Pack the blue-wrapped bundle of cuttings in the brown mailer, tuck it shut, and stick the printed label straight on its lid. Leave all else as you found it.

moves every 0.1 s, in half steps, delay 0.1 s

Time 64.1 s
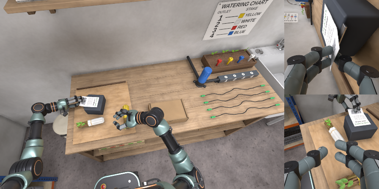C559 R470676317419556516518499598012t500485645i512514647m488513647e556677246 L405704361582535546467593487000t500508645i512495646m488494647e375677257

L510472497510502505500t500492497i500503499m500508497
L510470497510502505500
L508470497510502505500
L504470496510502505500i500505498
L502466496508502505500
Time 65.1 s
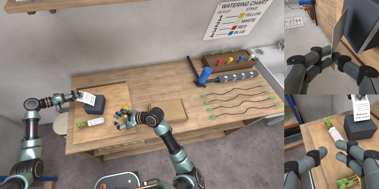C559 R470676317419556516518499598013t500484645i512514647m488514647e556677246 L406686361580535548459591501000t500508645i512494647m488495647e376678256

L496486500
hold
L500496498
hold
hold
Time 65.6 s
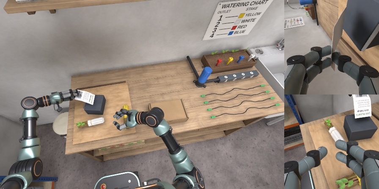C559 R470676317419556516518499598013t500484645i512514647m488514647e556677246 L405684361580535548459591501000t500508645i512494647m488495647e375678257

B499496500
B497488500
B496479500
B494471500
B492463500
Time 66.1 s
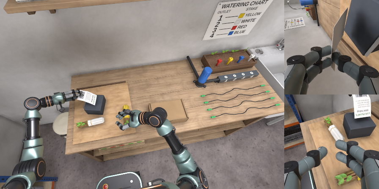C559 R475676316419556516518498598013t500484645i512514647m488514647e561677246 L411684361581535548460592501000t500508645i512494647m488495647e380678256

B491456499
B490450499
B488444500
B487439500
B486435500
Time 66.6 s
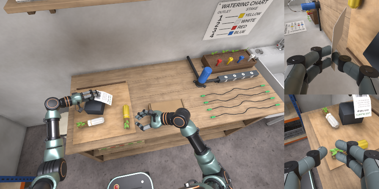C559 R503676316419556516519499598013t500484645i512514647m488514647e586677245 L438684360581535548460591501000t500508645i512494647m488495647e404678256

B486433499
B485431499
B485430500
B486432500
B486432499
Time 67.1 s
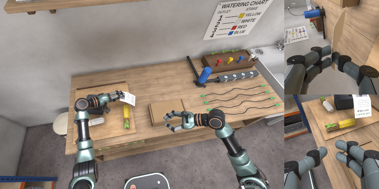C559 R541676314419556516519499598013t500484645i512514647m488514647e623677244 L476684359581535548459591501000t500508645i512494647m488495647e442678254

B487435499
B487439500
B488443500
B489449500
B491455499
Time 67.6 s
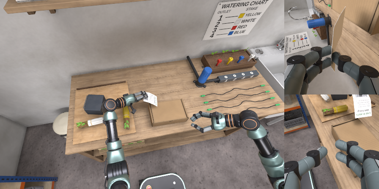C559 R576676313419556516519499598013t500484645i512514647m488514647e658677243 L511684358581535547459591501000t500508645i512494647m488495647e477678253

B492462499
L496500498t500494497m500508496 B494470500
B495479500
B497486500
hold
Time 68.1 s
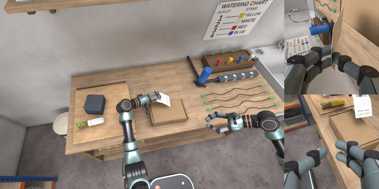C559 R593676312419556516519499598013t500484645i512514647m488514647e677677242 L529684357581536547459591501000t500508645i512494647m488495646e496678253

hold
hold
R493504509500498500500 L510504485500496498500 B500499500
R490510523500496502500 L525510471500490498500
R482520540502492504500 L541522454500482498500
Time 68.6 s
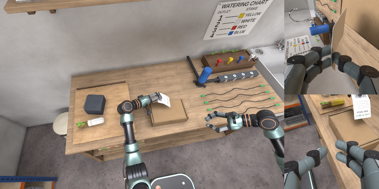C559 R592677314419556516518499598013t500484645i512514647m488514647e677679242 L530685355580535549460592500000t500508645i512494647m488495646e499679251

R470528557502488504500 L546524445500478496500
R458534572501486506500 L538522450501480494500
R453538580501486506500 L526516465500486496500
R455540582500486504500 L514508481500494498500
R455540582500486504500
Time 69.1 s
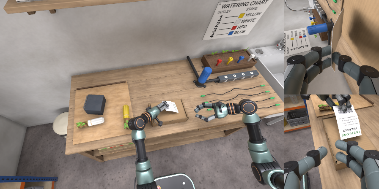C559 R583686332414551506506499600013t500484645i512514647m488514647e651687255 L540690345572533561463593494000t500508645i512494647m488495646e510690233

R460536576502486504500
R465532565502488504500
R475522546502492502500
R483514528502496502500
R493506513
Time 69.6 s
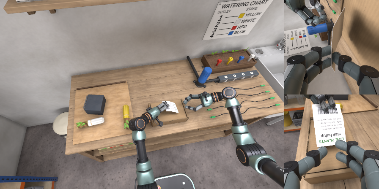C559 R573694349412547495494499600013t500484645i512514647m488514647e635680273 L540690345572532561463593494000t500508645i512494647m488495646e511690232

hold
hold
hold
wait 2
L498498498
hold
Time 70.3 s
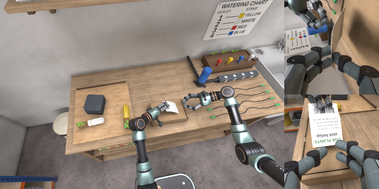C559 R573695350412547496494498600013t500484645i512514647m488514647e634679274 L540690345572532561463593494000t500508645i512494647m488495646e511690232

hold
hold
L502502498502502502500
R498498496 L506510501506504505500
R493500487500498504500 L508518503507506507500
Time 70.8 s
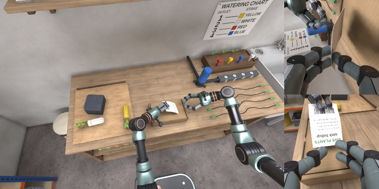C559 R573695350412547496494498600013t500484645i512514647m488514647e634679274 L540691345572533561462592496000t500508645i512494647m488495646e511690232

R486502480499496508500 L508524503505508509500
R480506478499496510500 L502524500503506512500
R474508479501496508500 L496522498500502516500
R474508483 L494522497498500520500
R475506491 L492522497496500520500
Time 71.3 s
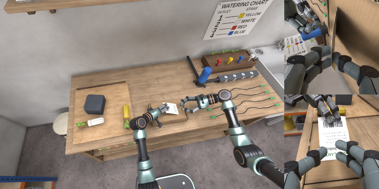C559 R568697346409541493491498600013t500484645i512514647m488514647e632681272 L541698345571539559452588500000t500508645i512494647m488495646e512690234

R475506493 L492520497496500520500
R476508495 L490520497498500522500
R476514495 L492516497498500518500
R479518494 L494514495499500514500
R483524494500500500500 L496508498499500508500
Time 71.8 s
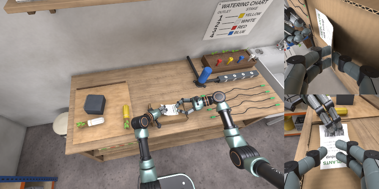C559 R561700345409541493491498600013t500484645i512514647m488514647e627681270 L538704345563552557437578498000t500508645i512494647m488495646e514690234

R485528494 L498502498500500504500
R490526497
R494522497 L500498498
R498514498500500500500
R500514496
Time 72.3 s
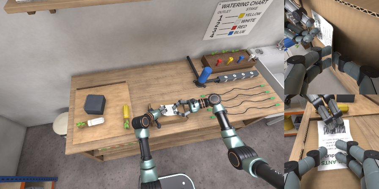C559 R558706345409540493491497600012t500484645i512514647m488513646e625681270 L538705345561554557435576498000t500508645i512494647m488495646e515689235

hold
Rm500502501
hold
Rm500502502
Rm500503502 Lt500499500i500497500m500497500
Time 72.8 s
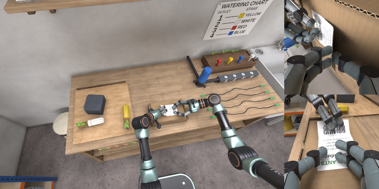C559 R558706345409540493491497600012t500484645i512514647m488513645e625681270 L538705345561554557435576498000t500508645i512494647m488495646e515689235

Lt500499500
Rm500503502 Lt500500499
Lt500501500i500497500m500497500
Rm500504503 Lt500501500i500497500m500497500
hold
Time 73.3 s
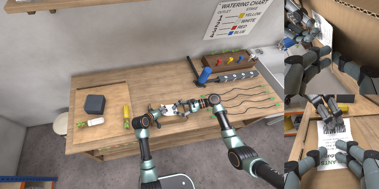C559 R558706345409540493491497600012t500484645i512514647m488513646e625681270 L538705345561554557435576498000t500508644i512491647m488492646e515689235

Li500497499m500496500
Rm500505502 Li500497499m500496500
Rm500505502 Lm500496500
Li500496501m500495501
Rm500506502 Li500495501m500495501
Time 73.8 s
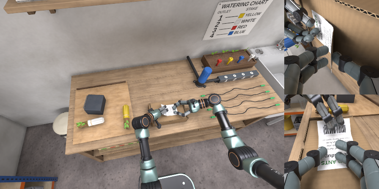C559 R559706345409540493491497600012t500484645i512514647m488513646e625681270 L538705345561554557435576498005t500508645i512487646m488487646e515689235

Li500495501m500495501
Rm500506503 Li500495500m500495500
Lt500499500i500495500m500495500
Rm500507503 Li500496500m500495500
hold
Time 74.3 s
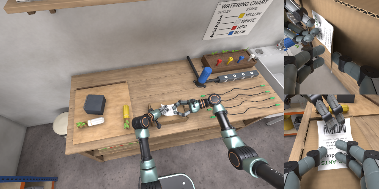C559 R559706345409540493491497600012t500484645i512514647m488513646e625681270 L538705345561554557435576498011t500508645i512480646m488480647e515689235

Lm500498501
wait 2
Rm500508503 L498500500
L496500500
L494500499
L494500499
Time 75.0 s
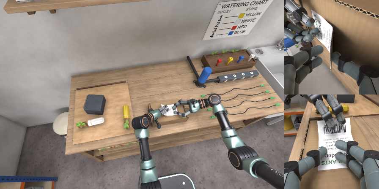C559 R559706345409540493491497600013t500484645i512514647m488514646e625681270 L538705345561554557435576498013t500508645i512478647m488477648e515689235

L494500499
Rm500509503
L496498500
L494498499
hold
Rm500509503 L494500499
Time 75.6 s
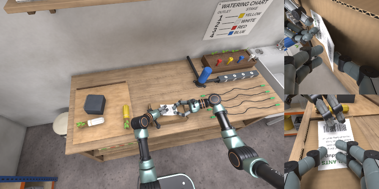C559 R559706344409540493491497600013t500484645i512514647m488514646e625681270 L537705345562554557435576498013t500508645i512478647m488477648e514689235

L492498499
hold
Rm500509503 L492498499
hold
L492498499
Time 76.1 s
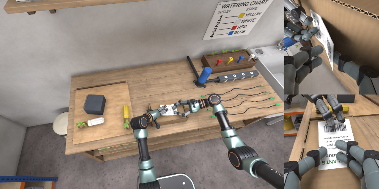C559 R559706344409540493491497600013t500484645i512514647m488515647e625681270 L536705345562554557435576498014t500508645i512478647m488477648e513690235

L492498499
hold
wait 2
Rm500508502 L494498499
hold
L492498499
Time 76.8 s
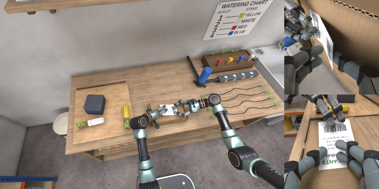C559 R558706344409540493491497600013t500484645i512514647m488515647e625681270 L536705345562554557435576498014t500508645i512478647m488477648e513689235

Rm500507502
L492498499
hold
Rm500506502
Li500499500m500500499
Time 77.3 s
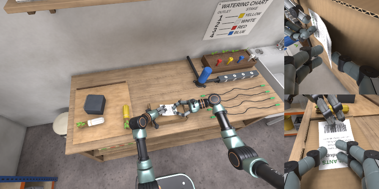C559 R558706344409540493491497600014t500484645i512514647m488516647e625681270 L535705345561554557435576498013t500508645i512478647m488477648e512689234

Rm500505502 Li500498500m500499499
hold
Li500498500
hold
Rm500504502 L498500500
L494500499
R500504498 L486498497
R500492498 L478498496
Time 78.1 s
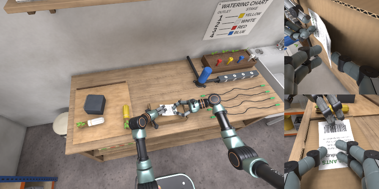C559 R558706344409540493491497600014t500484645i512514647m488516647e625681270 L534705344561554557435576498015t500507645i512476647m488476647e511690234

R499484508m500503502 L473494493
R495482524m500500501 L469486489
R495492528m500496499 L464474482
R498506518m500496498 L458464475
R499512508 L457454473
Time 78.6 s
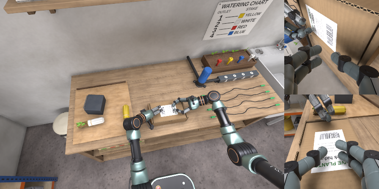C559 R558704349409541492491498600015t500484645i512514647m488518648e624678274 L526702342561554557435576497015t500507645i512476647m488476647e503689232

R500510502 L455446471500500500500
R500500496 L453442469
R503490492 L455444471
R505486472 L462454476
R510488443 L474466483
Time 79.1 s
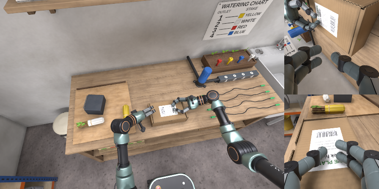C559 R557705350409541493491498600013t500484645i512514647m488515647e624678275 L514688335561555557435576497015t500507645i512476647m488476647e487686228

R511496435 L487480489
R509508455 L497490494
R505514476
R501512492
R498502498
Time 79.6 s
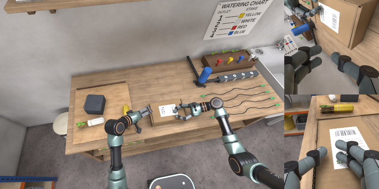C559 R559706338409541493491498600013t500484645i512514647m488515647e626685264 L510684332561554557435576497015t500507645i512476647m488476647e481684227

R496488498
R483484494
R459486492
R453494491
R467508492
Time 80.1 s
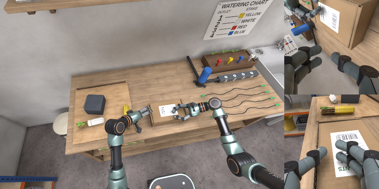C559 R555704337409541493491498600013t500484645i512514647m488514646e622685263 L510684333561555557435576497015t500507645i512476647m488476647e481684227

R484514496
R496510498
R502500500
R502490500
R501484510
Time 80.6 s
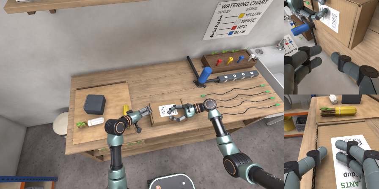C559 R550706336409541493491498600013t500484645i512514647m488514646e619685263 L510684333561554557435576497015t500507645i512476647m488476647e481684227

R497484526
R497494530
R498508522
R501514510
R502510500
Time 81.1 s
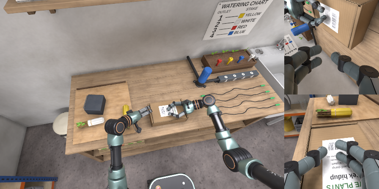C559 R549705342409541492491499600013t500484645i512514647m488515646e618682268 L510684333561555557435576497015t500507645i512476647m488476647e481684227

R502500498
R502490500
R499484512
R497484526
R497494530
